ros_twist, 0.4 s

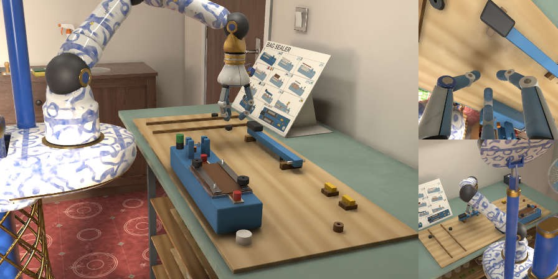R 509 -14 114, -1 -1 -100, 5 -100 1, 35, tips 0 -25 147, 22 13 147, -22 13 147. Base. Camera 12 -1195 470, 32 89 -32, 94 -33 2

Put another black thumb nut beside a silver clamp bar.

twist: {linear: {x: 0.090, y: 0.263, z: -0.056}, angular: {x: -0.01, y: 0.00, z: 1.56}}
gripper: {position: 0.035}
thumb: {thumb_x: 0.000, thumb_y: 0.000, thumb_z: 0.000}
index: {index_x: 0.000, index_y: 0.000, index_z: 0.000}
middle: {middle_x: 0.000, middle_y: 0.000, middle_z: 0.000}
cmd_vel: {linear: {x: 0.000, y: 0.000}, angular: {z: 0.000}}
